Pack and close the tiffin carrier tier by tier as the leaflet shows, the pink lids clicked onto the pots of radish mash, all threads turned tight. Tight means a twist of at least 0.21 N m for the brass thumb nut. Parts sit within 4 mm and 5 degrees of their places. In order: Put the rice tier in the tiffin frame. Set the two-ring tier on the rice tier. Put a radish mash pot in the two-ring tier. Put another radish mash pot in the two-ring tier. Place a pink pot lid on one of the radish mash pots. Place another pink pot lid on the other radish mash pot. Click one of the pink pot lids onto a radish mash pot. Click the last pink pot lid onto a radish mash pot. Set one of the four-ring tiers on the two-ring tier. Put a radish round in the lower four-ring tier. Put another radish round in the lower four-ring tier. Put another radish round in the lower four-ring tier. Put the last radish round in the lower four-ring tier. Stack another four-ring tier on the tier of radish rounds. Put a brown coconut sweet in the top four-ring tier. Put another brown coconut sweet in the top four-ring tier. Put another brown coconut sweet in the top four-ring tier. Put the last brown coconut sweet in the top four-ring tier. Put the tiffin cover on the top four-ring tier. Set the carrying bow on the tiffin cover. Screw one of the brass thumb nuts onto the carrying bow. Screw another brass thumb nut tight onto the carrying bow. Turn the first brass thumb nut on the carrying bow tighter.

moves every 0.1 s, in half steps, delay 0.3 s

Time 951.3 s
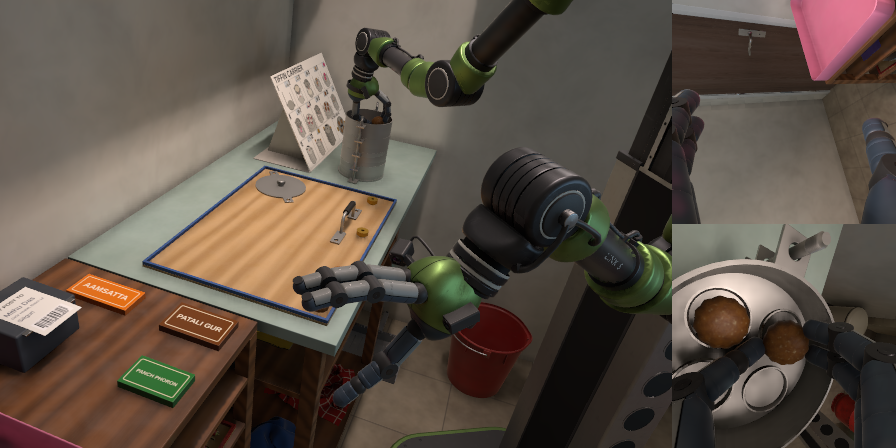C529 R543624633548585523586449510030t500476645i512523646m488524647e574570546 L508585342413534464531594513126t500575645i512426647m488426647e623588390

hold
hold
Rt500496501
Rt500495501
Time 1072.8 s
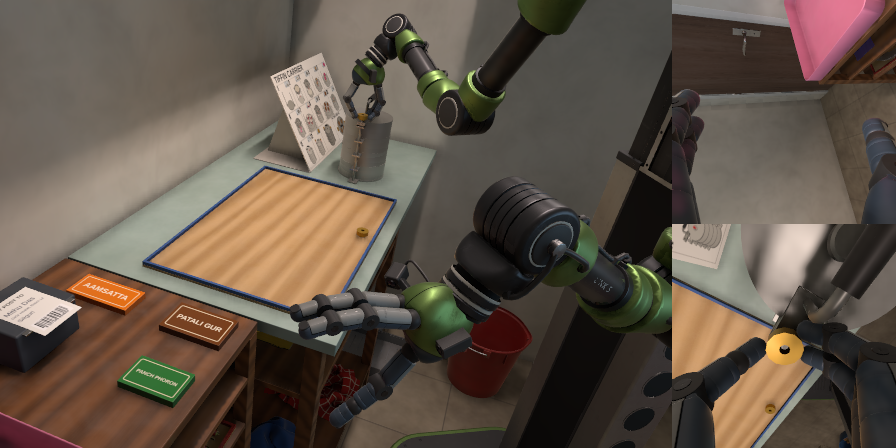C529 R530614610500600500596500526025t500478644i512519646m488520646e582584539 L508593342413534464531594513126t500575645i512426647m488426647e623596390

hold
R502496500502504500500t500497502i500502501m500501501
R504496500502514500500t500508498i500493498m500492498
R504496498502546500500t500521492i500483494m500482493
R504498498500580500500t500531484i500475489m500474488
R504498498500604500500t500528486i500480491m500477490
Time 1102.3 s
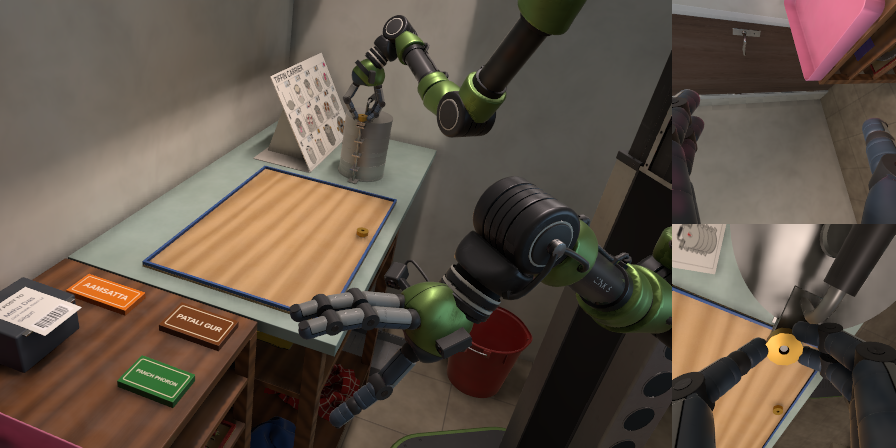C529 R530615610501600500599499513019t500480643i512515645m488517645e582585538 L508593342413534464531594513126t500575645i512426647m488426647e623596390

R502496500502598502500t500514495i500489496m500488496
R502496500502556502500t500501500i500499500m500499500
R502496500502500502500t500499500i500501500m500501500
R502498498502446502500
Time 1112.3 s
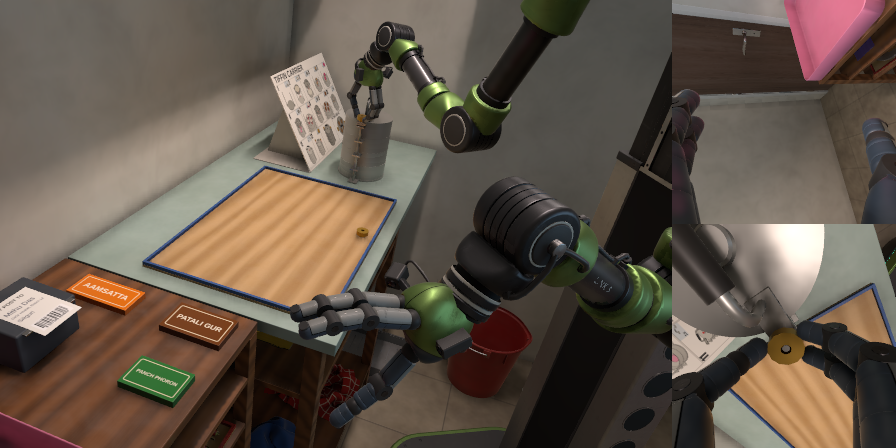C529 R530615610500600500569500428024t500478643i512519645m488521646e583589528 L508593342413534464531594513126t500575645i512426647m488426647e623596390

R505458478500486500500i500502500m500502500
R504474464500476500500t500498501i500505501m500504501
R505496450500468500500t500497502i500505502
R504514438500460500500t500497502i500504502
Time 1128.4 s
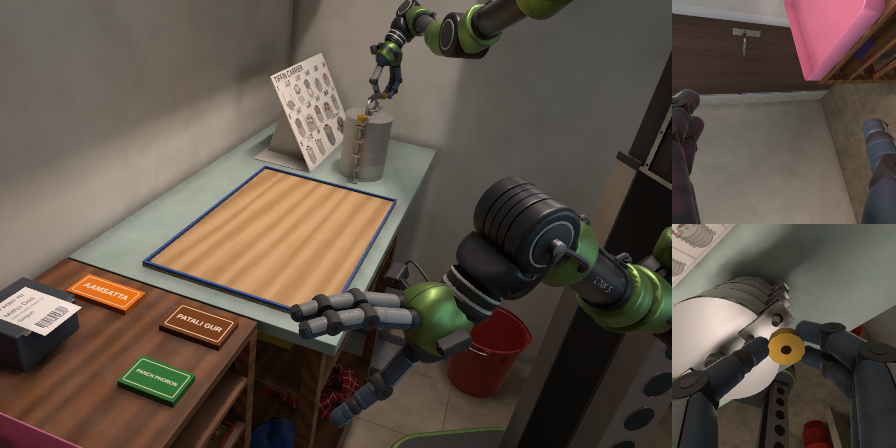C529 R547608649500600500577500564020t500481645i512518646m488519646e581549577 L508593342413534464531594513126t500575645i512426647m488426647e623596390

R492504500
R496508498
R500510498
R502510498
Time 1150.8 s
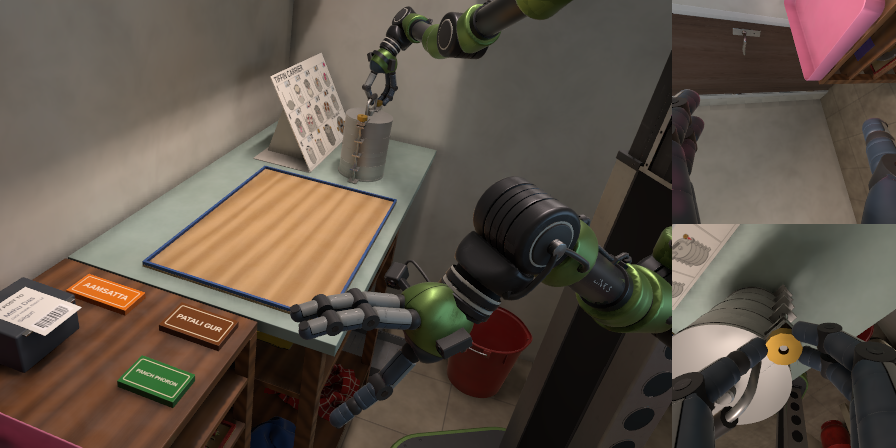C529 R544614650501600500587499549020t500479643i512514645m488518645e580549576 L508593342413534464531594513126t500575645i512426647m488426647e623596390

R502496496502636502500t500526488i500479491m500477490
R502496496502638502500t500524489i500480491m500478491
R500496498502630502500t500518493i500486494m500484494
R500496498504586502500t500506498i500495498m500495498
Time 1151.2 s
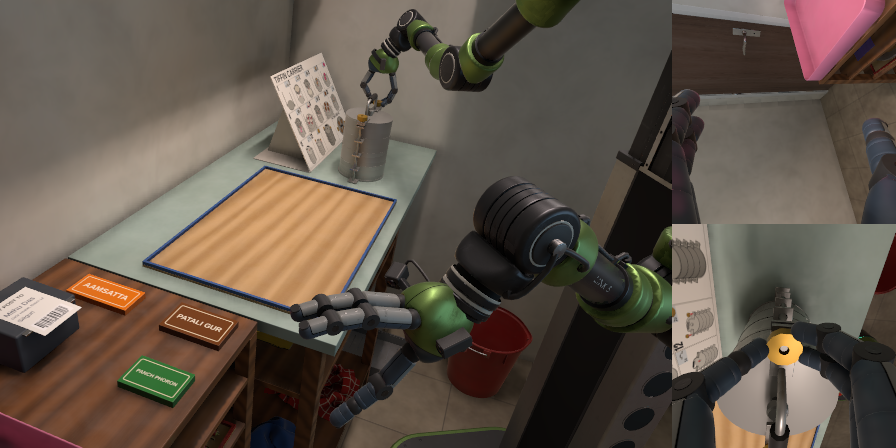C529 R544614650502600499597498476019t500480643i512514645m488517646e583565564 L508593342413534464531594513126t500575645i512426647m488426647e623596390

R500496498504532502500t500499500i500501500m500501500
R500496498502464500500t500498500i500501500m500502500
R500498498500412500500
R500498498500380500500
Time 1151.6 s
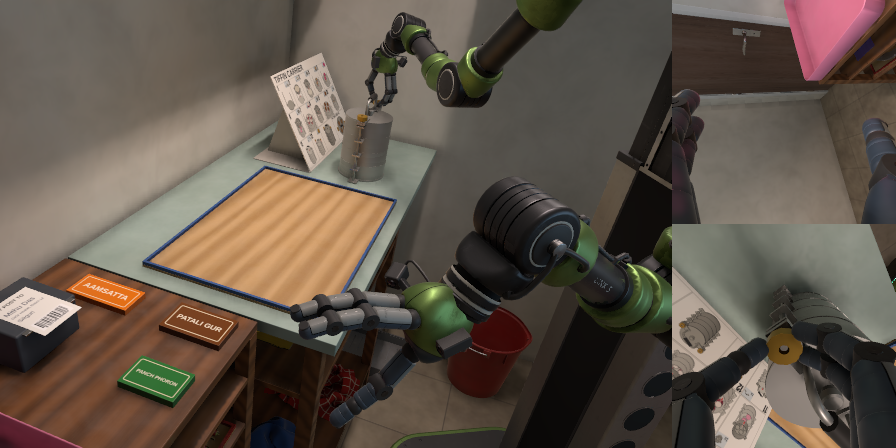C529 R544614650500600499565499424020t500479643i512515645m488518646e582573556 L508593342413534464531594513126t500575645i512426647m488426647e623596390

R502498500500366502500
R500496500500364502500t500501500
R500496500500364504500
R500494498500366504500i500497499
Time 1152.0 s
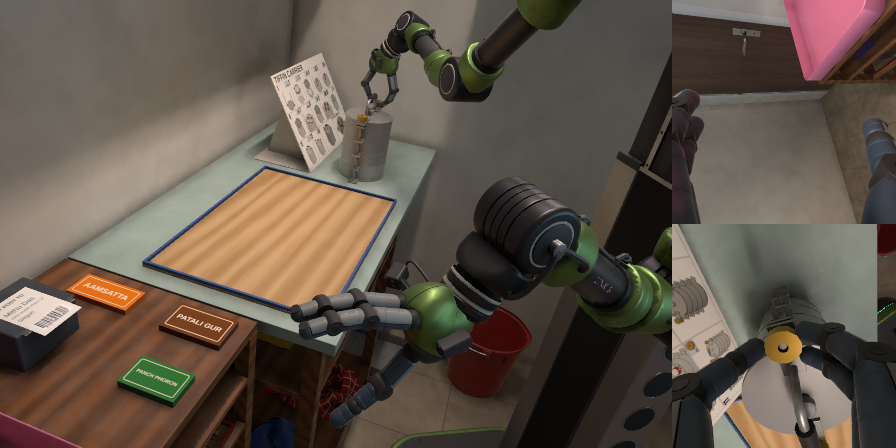C529 R544614649502600499592498460025t500477643i512518646m488520646e583570559 L508593342413534464531594513126t500575645i512426647m488426647e623596390

R500494498500372502500t500496502i500501500m500499501
R502494496498410502500t500506499i500494498m500494498
R502494496498460502500t500519493i500485494m500484494
R502496496498526502500t500531485i500476489m500476489
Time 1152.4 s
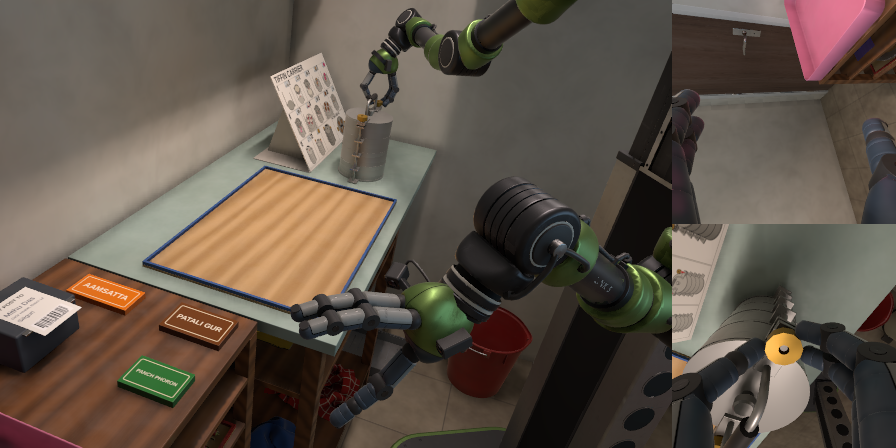C529 R544615650501600501593499537025t500477644i512517646m488520646e582558571 L508593342413534464531594513126t500575645i512426647m488426647e623596390

R502496498500582500500t500524489i500479491m500480492
R504496498500616500500t500518493i500483494m500483494
R504494496502632500500t500516494i500486495m500485495
R502496496502636502500t500518493i500484494m500483494
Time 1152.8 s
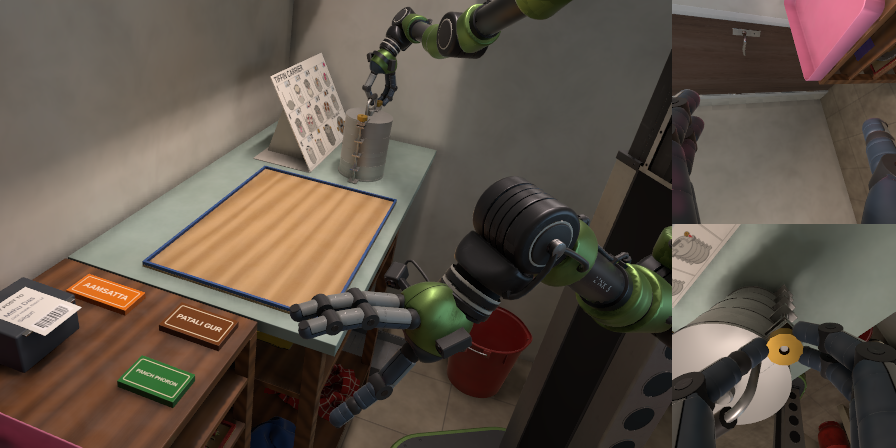C529 R544615650501600500582500557019t500480643i512515645m488517645e580549576 L508593342413534464531594513126t500575645i512426647m488426647e623596390

R502496498502638502500t500520492i500482493m500483493
R502496498502638502500t500522491i500481492m500482492
R500496498502634502500t500518493i500485494m500485494
R500494498504596502500t500508498i500494498m500493498
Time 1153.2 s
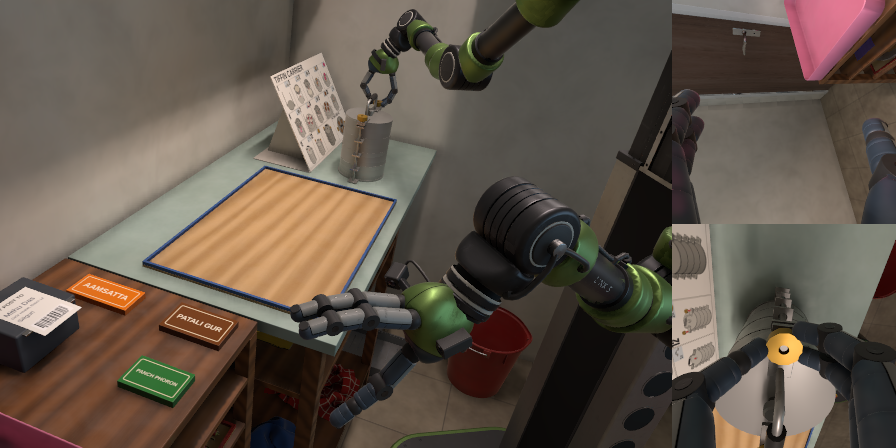C529 R544614650502600500598498480019t500479643i512515645m488517646e583565565 L508593342413534464531594513126t500575645i512426647m488426647e623596390

R500494498504544502500t500499500i500501500m500501500
R500496500502478502500t500498500i500502500m500502500
R500496498500422500500
R502498498500384500500
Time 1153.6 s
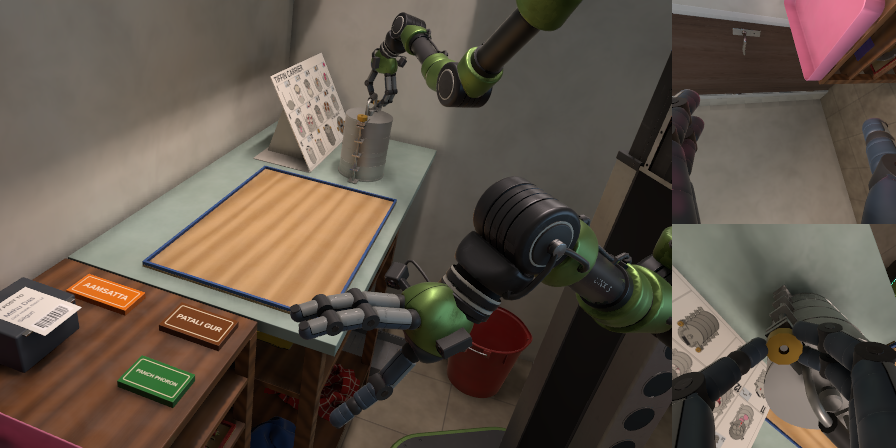C529 R544614650501600499566499425020t500479643i512515646m488517646e582573556 L508593342413534464531594513126t500575645i512426647m488426647e623596390

R502498500500368500500
R502498500500364502500i500498499
R502496500500364502500
R502494498500366504500
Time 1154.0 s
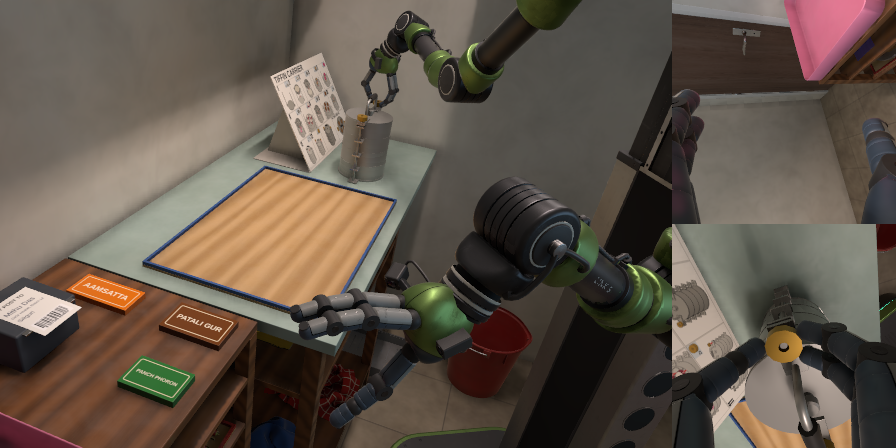C529 R544614650501600499585498448025t500477644i512519646m488519646e583571559 L508593342413534464531594513126t500575645i512426647m488426647e623596390

R500494498498370504500t500498501i500501501m500501501
R500494496498402502500t500504500i500497499m500496499
R500494494498448502500t500517494i500487495m500486495
R502496496500512502500t500529487i500477490m500477490
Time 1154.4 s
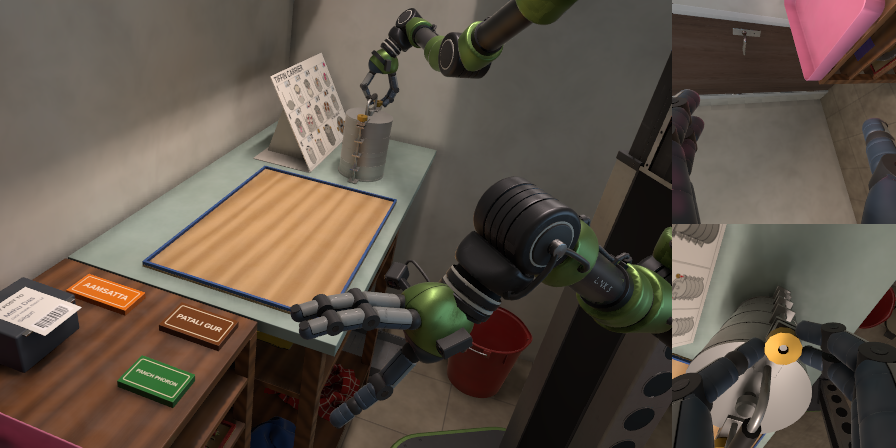C529 R544615650502600501594498533025t500476644i512518646m488519646e582559570 L508593342413534464531594513126t500575645i512426647m488426647e623596390

R502496498500570500500t500523490i500480492m500480492
R504496498500612500500t500523490i500480492m500479492
R504496498500630500500t500522490m500480492
R502496498500636502500t500522491i500482493
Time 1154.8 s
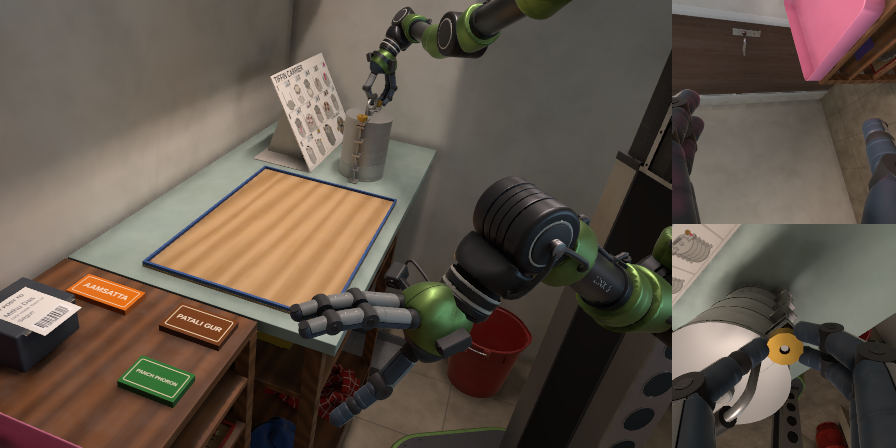C529 R544614650501600500581499558020t500480643i512516645m488517645e580549576 L508593342413534464531594513126t500575645i512426647m488426647e623596390

R502496498502636502500t500523490i500481492
R502496498502638502500t500522491i500482493
R502496498502638502500t500520492i500483493m500483493
R500496498504606502500t500510497i500492497m500491497
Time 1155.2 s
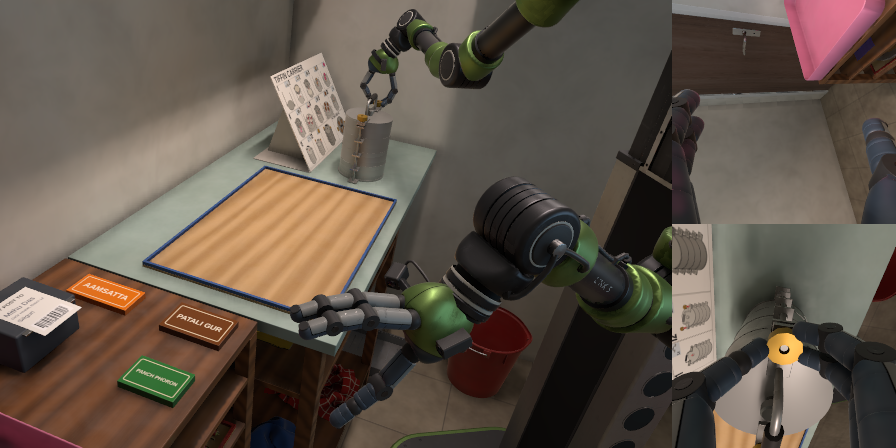C529 R544615650502600499599498484019t500480643i512515645m488517646e583564566 L508593342413534464531594513126t500575645i512426647m488426647e623596390

R500496500504556502500t500500499i500501500m500501500
R500496500502490500500t500499500i500501500m500502500
R500496498502430500500t500499500i500501500
R502498498500390500500
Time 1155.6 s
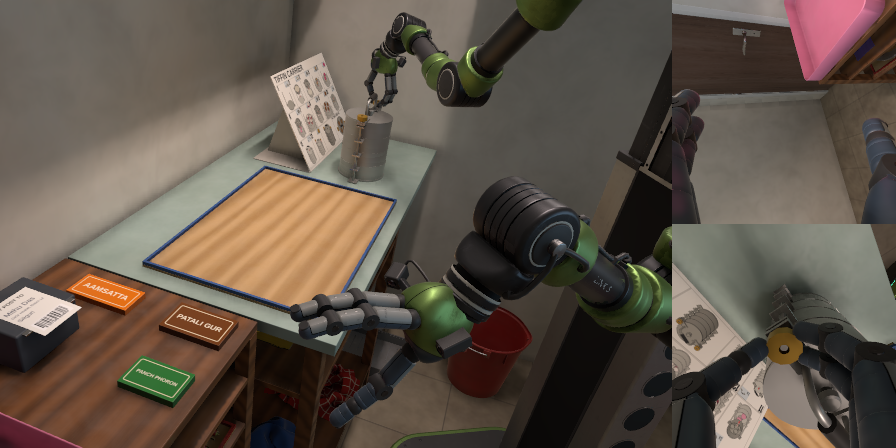C529 R544614650500600499564499423020t500479644i512516645m488517646e582573556 L508593342413534464531594513126t500575645i512426647m488426647e623596390

R502498500500370500500
R502498500500364502500
R502496498500362502500
R502494498500366504500i500498499
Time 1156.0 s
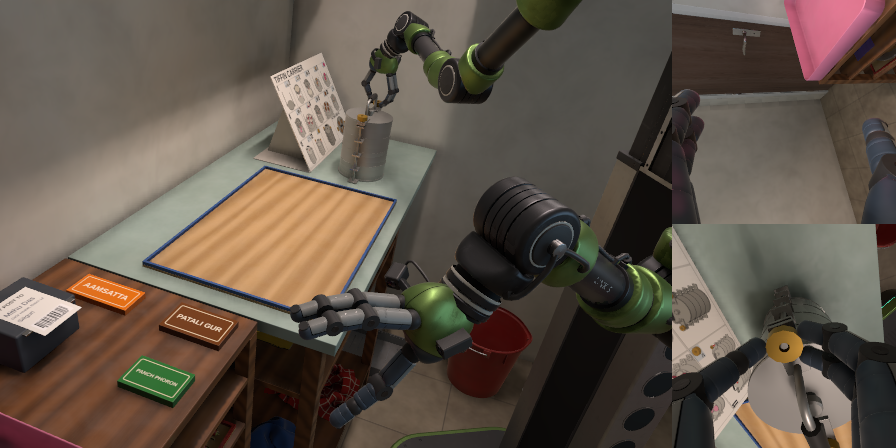C529 R544614650501600499588498453025t500477644i512519646m488519646e583571558 L508593342413534464531594513126t500575645i512426647m488426647e623596390

R502494498498370502500t500501499
R502494498498392502500
R502494496498430502500
hold
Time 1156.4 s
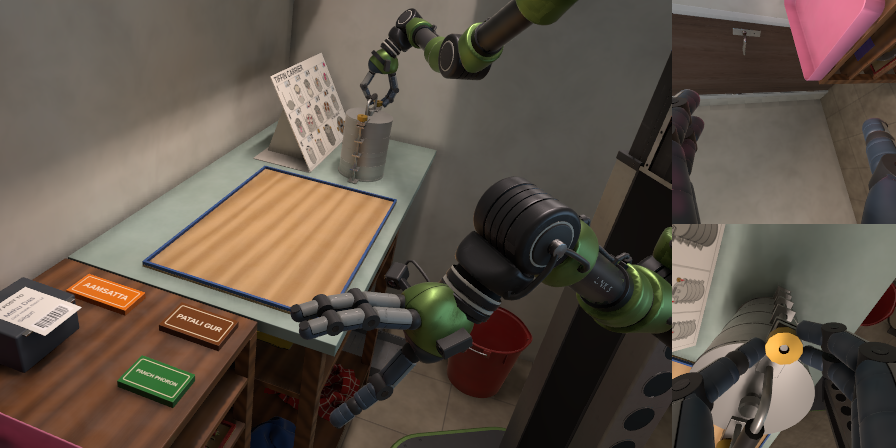C529 R544615650502600501596498529024t500477644i512518645m488519646e582560569 L508593342413534464531594513126t500575645i512426647m488426647e623596390

R502496496
hold
hold
R502498498500506500500t500496503i500503502m500500501
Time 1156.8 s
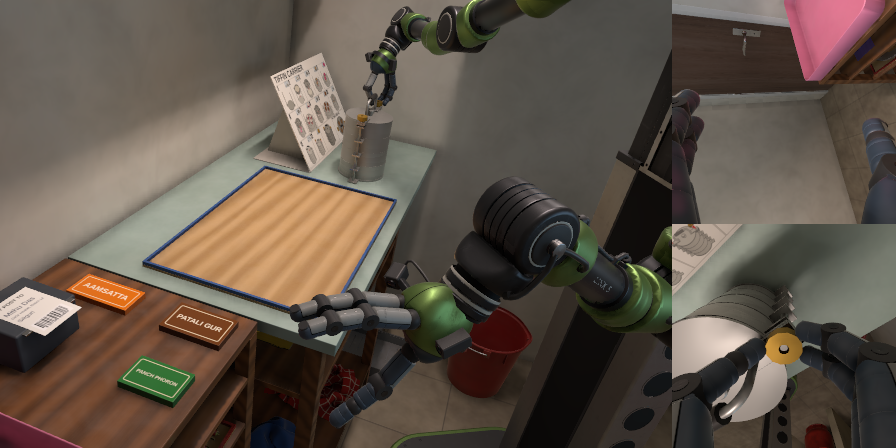C529 R544614650500600500577499563024t500477643i512518645m488519646e579546578 L508593342413534464531594513126t500575645i512426647m488426647e623596390

R502498498500518500500t500507499i500494499m500493498
R504498498500556500500t500516495i500487496m500486495
R504498498500594500500t500524489i500481492m500480492
R504498498502622502500t500517493i500487495m500485495
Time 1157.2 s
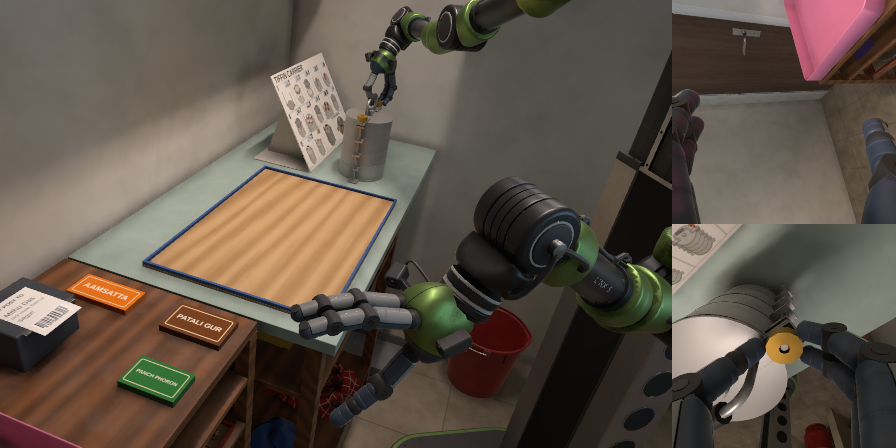C529 R544614650501600500578500563026t500476644i512519646m488520646e579545578 L508593342413534464531594513126t500575645i512426647m488426647e623596390

R502496496502632502500t500518492i500486494m500484494
R502496496502636502500t500520492i500485494m500483493
R502496498500636502500t500522490i500483493m500481492
R502496498502638502500t500521491i500484494m500482493
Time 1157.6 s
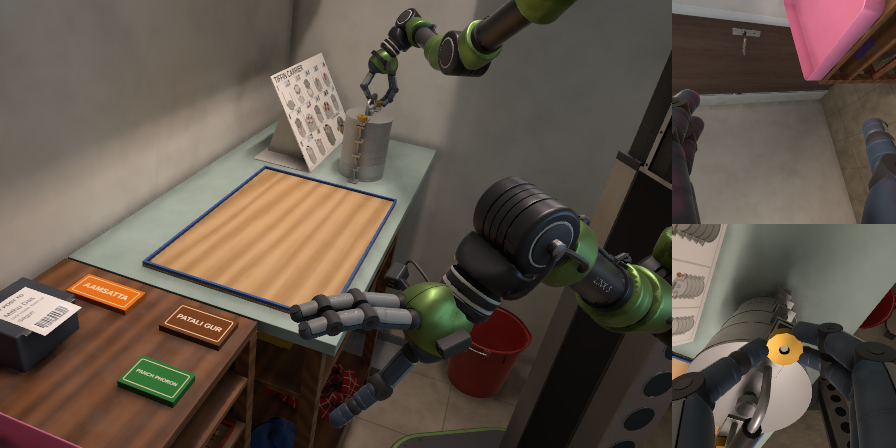C529 R544615650502600500599498515020t500480643i512515645m488517645e582558571 L508593342413534464531594513126t500575645i512426647m488426647e623596390

R502496498502628502500t500516494i500488495m500486495
R500496498504586502500t500505499i500496499m500495499
R500496498502532502500t500499500i500501500m500501500
R500498498502464500500t500498500i500501500m500501500
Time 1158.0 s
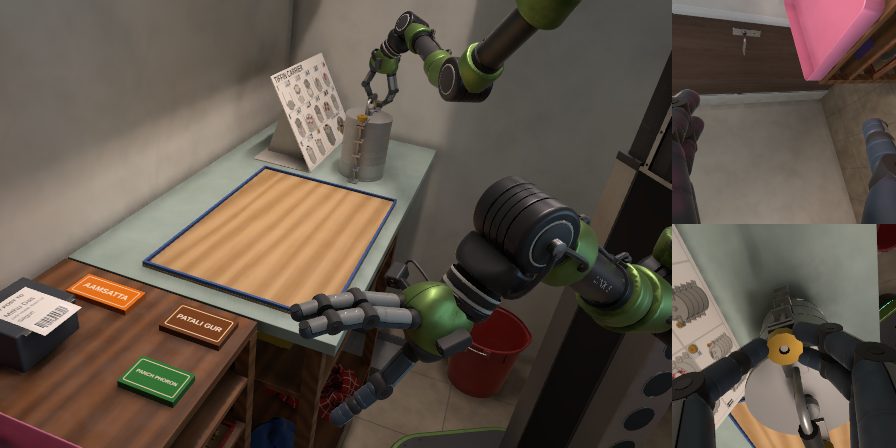C529 R544615650501600499580498440019t500480643i512515645m488517645e583570559 L508593342413534464531594513126t500575645i512426647m488426647e623596390

R500498498500412500500
R502498498500380500500
R502498500500368500500
R502496500500362502500
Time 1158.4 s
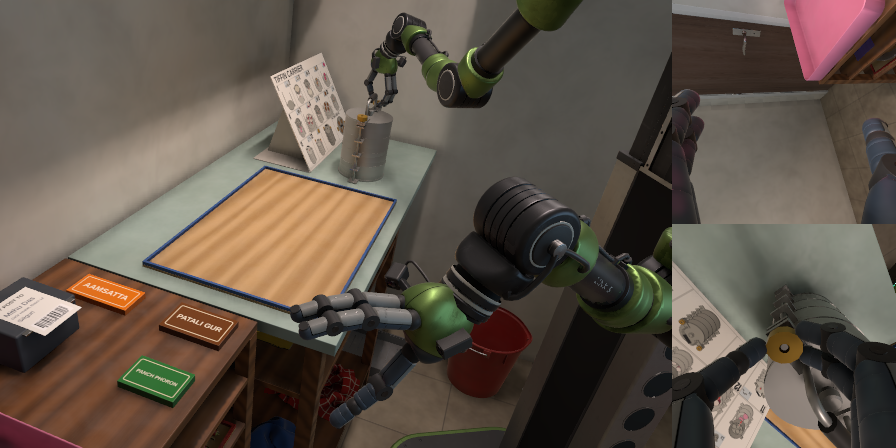C529 R544614650501600500572499430024t500477644i512518646m488519646e582573556 L508593342413534464531594513126t500575645i512426647m488426647e623596390

R502496500500362502500t500501499i500498499
R502494498498366504500
R500496498498374502500t500496502i500501501m500500501
R502494496498412502500t500506500i500495499m500494499
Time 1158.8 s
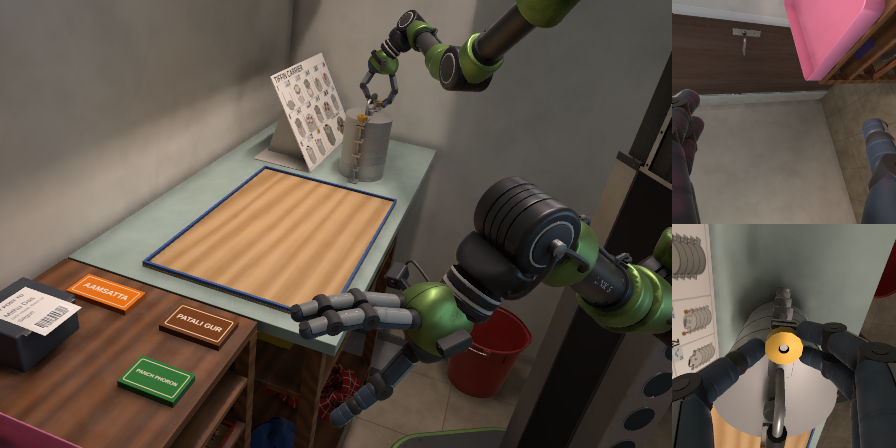C529 R544615650502600500600498499025t500477644i512518646m488519646e583565564 L508593342413534464531594513126t500575645i512426647m488426647e623596390

R502494494498460502500t500520494i500485495m500484494
R502496496500526502500t500528487i500479491m500478490
R502496498500580500500t500520492i500484494m500483493
R502496498500616500500t500516494i500486495m500484494
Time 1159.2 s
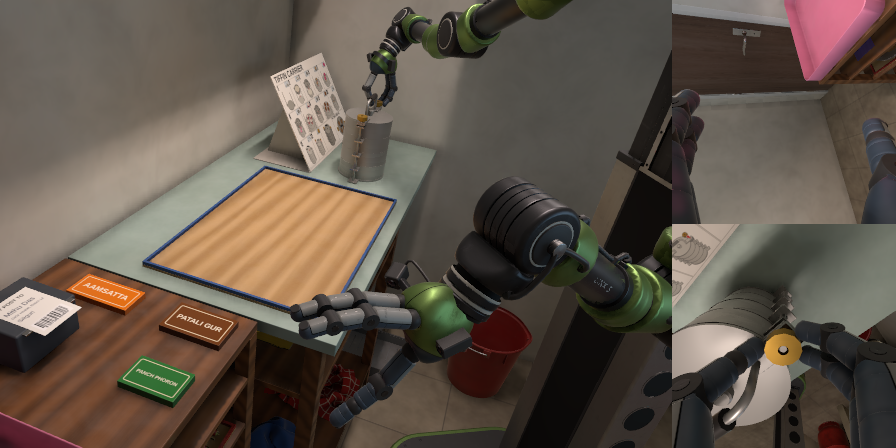C529 R544615650501600501581499559022t500477644i512516645m488518646e580549576 L508593342413534464531594513126t500575645i512426647m488426647e623596390

R502496498500632502500t500515495m500485495
R502496498500636502500t500513495i500488496m500486495
R502496498502638502500t500515495i500487496m500485495
R502496498502638502500t500516494i500487495
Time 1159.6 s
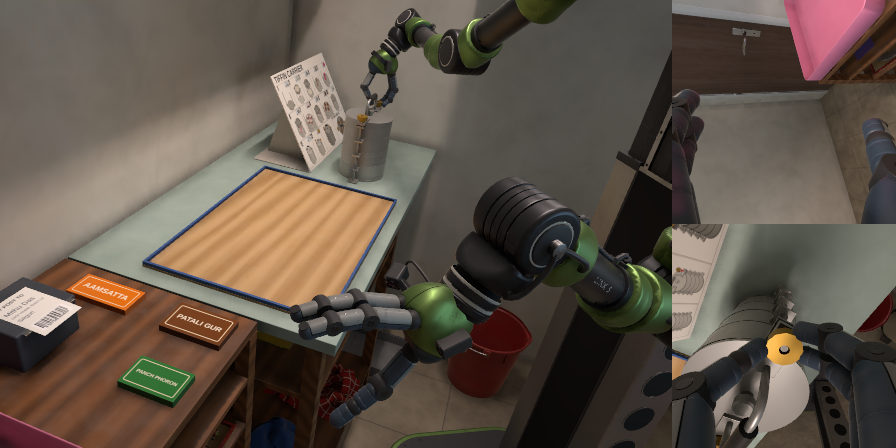C529 R544615650502600500598498519020t500479644i512515645m488517646e582557571 L508593342413534464531594513126t500575645i512426647m488426647e623596390

R502496498502634502500t500514495i500488496m500487495
R500496498502596502500t500506498i500495498m500494498
R500496498502544502500t500499500i500501500m500501500
R500496498502476500500t500498500i500502500m500502500
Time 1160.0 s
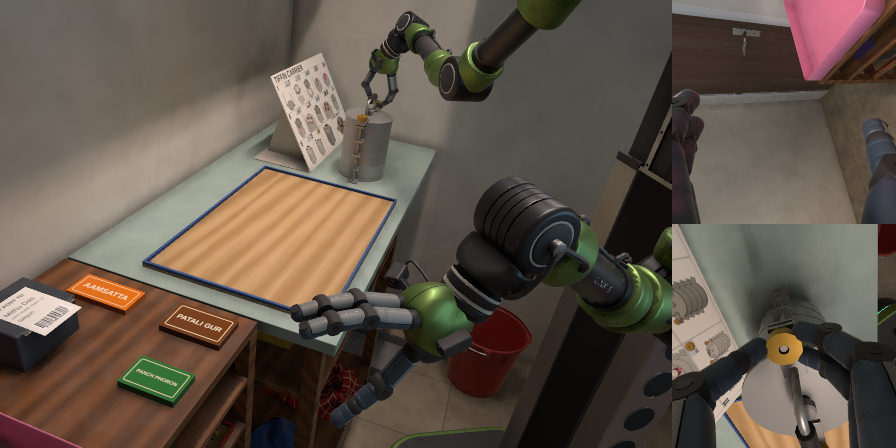C529 R544615650501600499582498443020t500479644i512515646m488517646e583570560 L508593342413534464531594513126t500575645i512426647m488426647e623596390

R500496498500420500500t500498500
R502498498500384500500
R502498500500368502500
R502498500500364502500
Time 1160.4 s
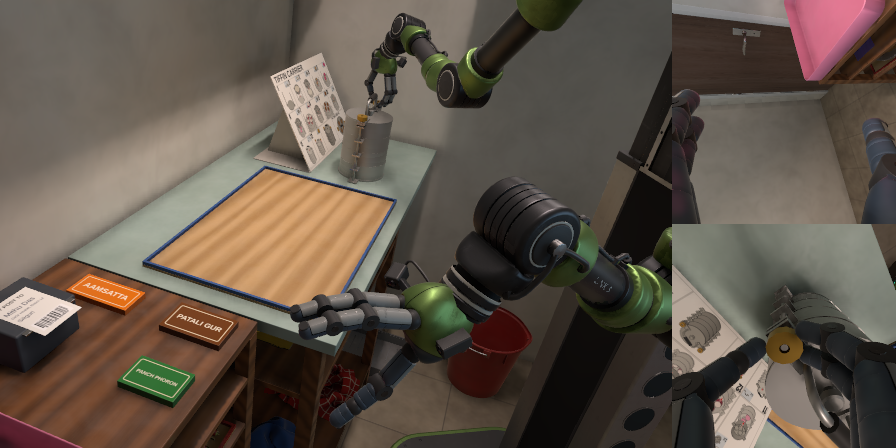C529 R544615650501600500570499428024t500477644i512518646m488519646e582573556 L508593342413534464531594513126t500575645i512426647m488426647e623596390

R502496498500362504500
R502494498498366504500t500501500
R500494496498370502500t500498501i500501500
R500494496498402502500t500505499i500495499m500495498
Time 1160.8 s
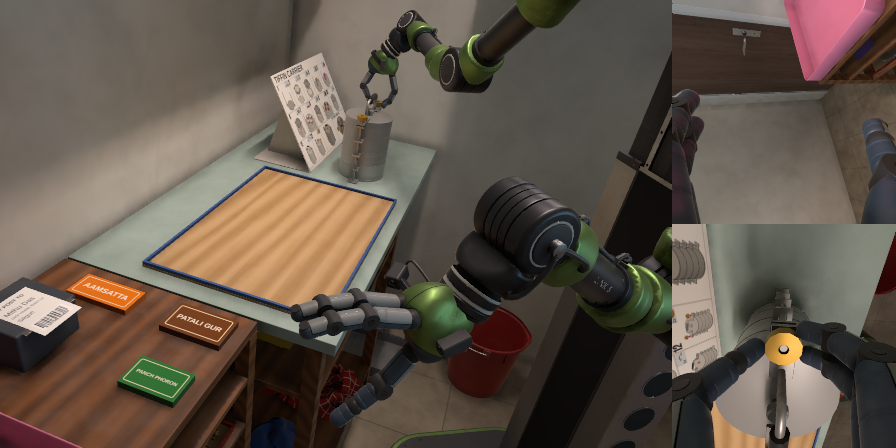C529 R544615650502600500600498495025t500476644i512518646m488519646e583566564 L508593342413534464531594513126t500575645i512426647m488426647e623596390

R500494494498450502500t500518494i500486495m500485495
R502496496498512502500t500529486i500477490m500476490
R502496498500570500500t500528486i500477489m500476489
R504496498500610500500t500525488i500478490m500477490
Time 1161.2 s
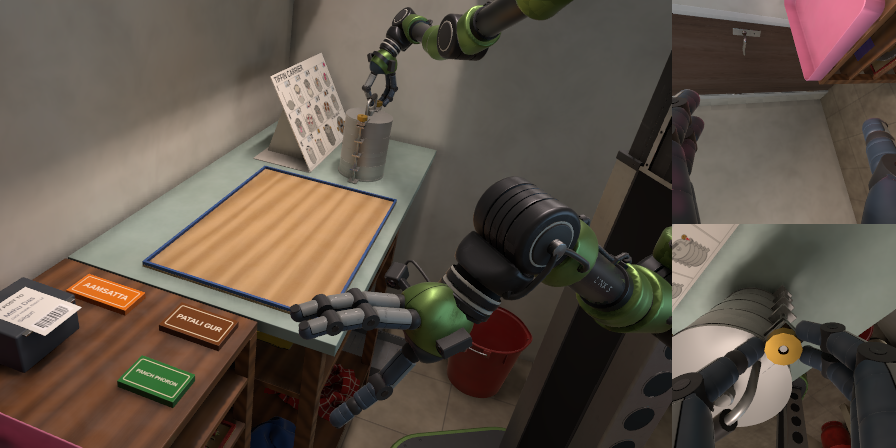C529 R544615650501600501581499558023t500477644i512517646m488518646e580550576 L508593342413534464531594513126t500575645i512426647m488426647e623596390

R504496498502630500500t500523490i500480492m500478491
R502496498500636502500t500522491i500481493m500480492
R502496498502638502500t500521491i500482493
R502496498502638502500t500520492i500483493m500481493
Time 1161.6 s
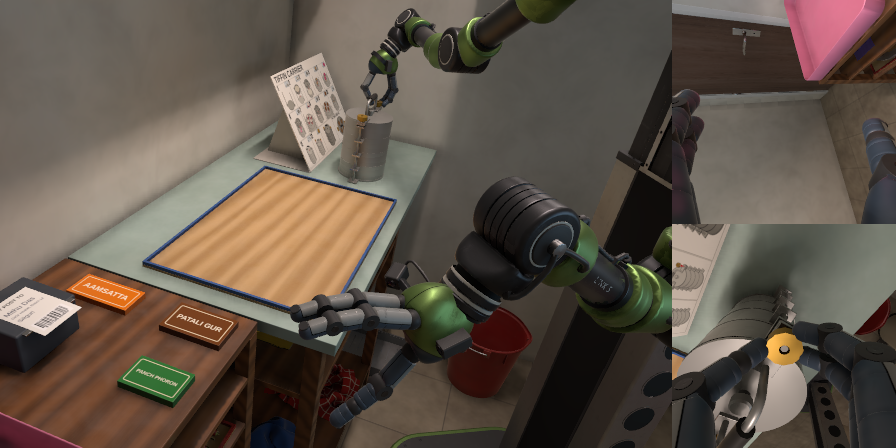C529 R544615650502600500597498523019t500480643i512515645m488517645e582556572 L508593342413534464531594513126t500575645i512426647m488426647e623596390

R502496498502638502500t500518493i500485494m500483494
R500494500504606502500t500509497i500492497m500492497
R500496500504556502500t500500499i500500501m500500499
R500496500504490502500t500499500i500501500m500501500
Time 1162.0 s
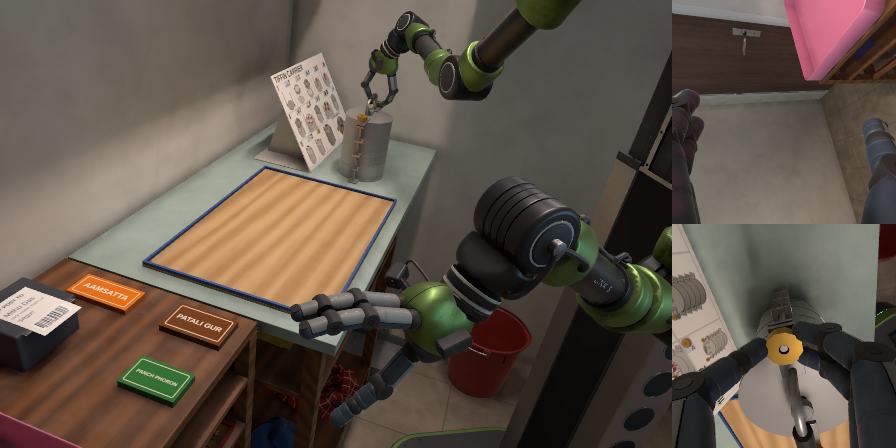C529 R544615650501600499584498447019t500479644i512515646m488517646e583570560 L508593342413534464531594513126t500575645i512426647m488426647e623596390

R502496498502430500500t500498500i500501500m500501500
R502498498500390500500t500499500i500500499
R502498500500370500500
R502498500500364502500
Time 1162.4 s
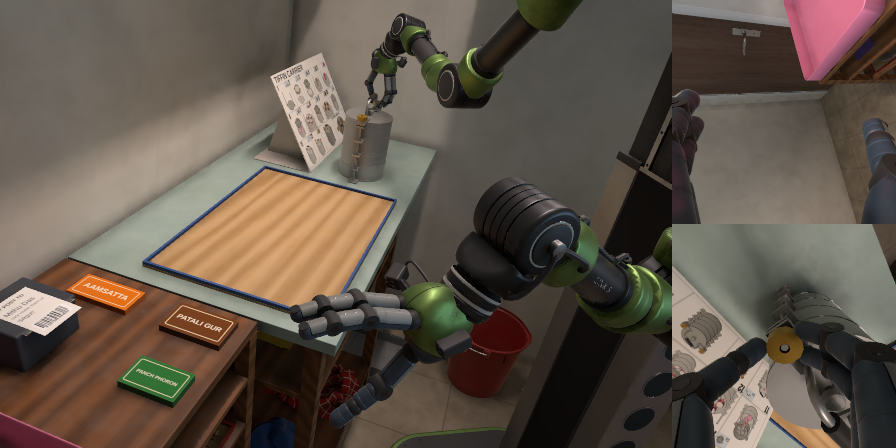C529 R544615650500600500564500423023t500478644i512517647m488519646e582573556 L508593342413534464531594513126t500575645i512426647m488426647e623596390

R502496500500362502500
R502496498500364502500
R500494498498368502500t500501500
R500494496498392502500
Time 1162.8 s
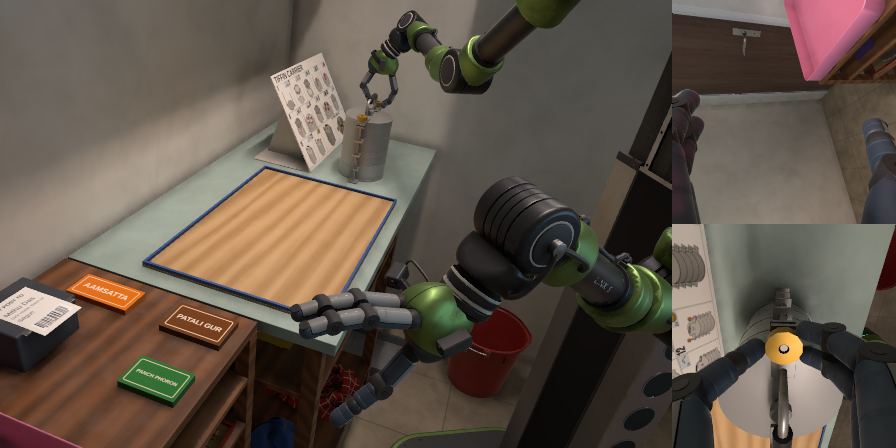C529 R544615650502600500600498491025t500476644i512518646m488519646e583567563 L508593342413534464531594513126t500575645i512426647m488426647e623596390

R500494496498432502500
R502496494498468502500
Rm500500499
R504496496
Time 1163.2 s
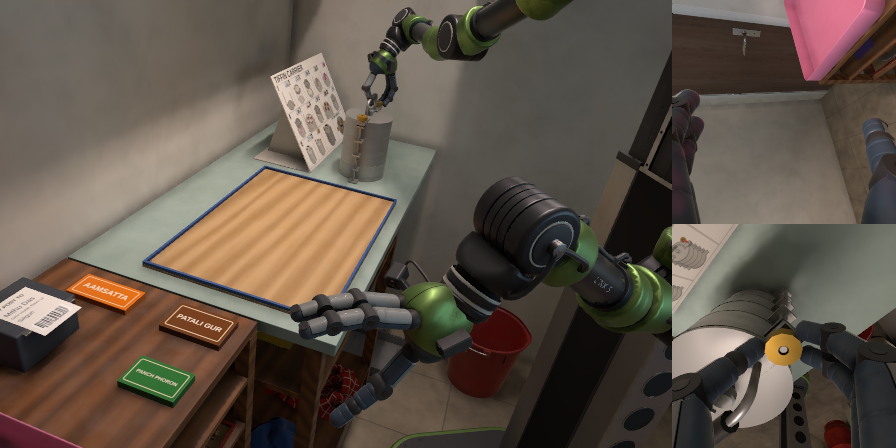C529 R544615650501600501585499553025t500476644i512518646m488519646e580550576 L508593342413534464531594513126t500575645i512426647m488426647e623596390

Rm500499499
Rt500500502i500502501m500498501
R504496498500506500500t500506502m500497501
R504496498500516500500t500502501
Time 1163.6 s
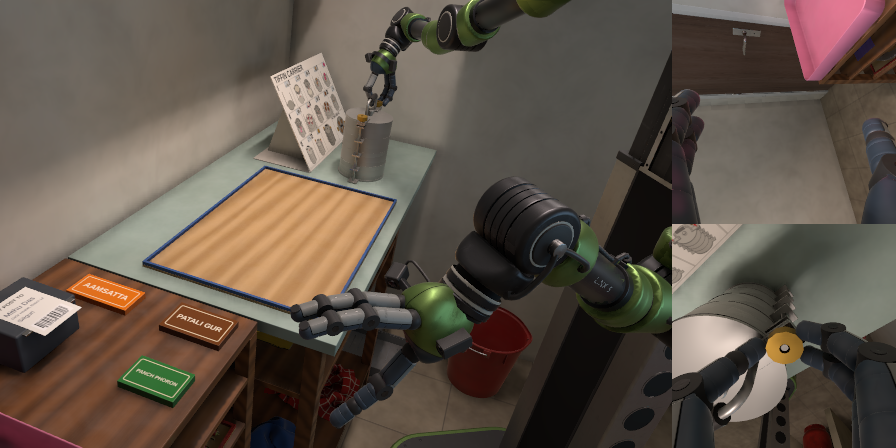C529 R544615650500600500576500565025t500477644i512518646m488520646e579545578 L508593342413534464531594513126t500575645i512426647m488426647e623596390

R504498500502552500500t500502499i500497499m500498499
R504500500502590500500t500513494i500488496m500489496
R502500500500620500500t500525488i500480492m500481492
R502498498500632502500t500532483i500476489m500475489
R502496498500636502500
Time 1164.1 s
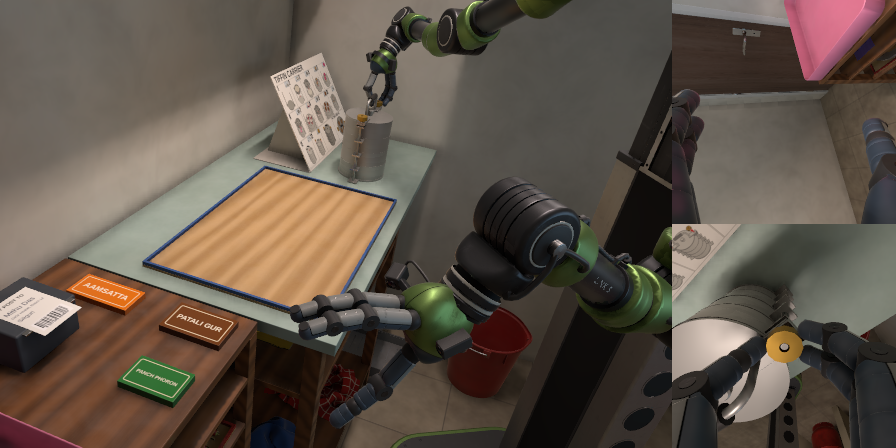C529 R544614650501600500583499556024t500478646i512519647m488519647e580549576 L508593342413534464531594513126t500575645i512426647m488426647e623596390

R502496498502638502500m500475489
R502496500502638502500
R502496500504632502500t500525489i500481492m500480492
R502494500504592502500t500510497i500492498m500492498
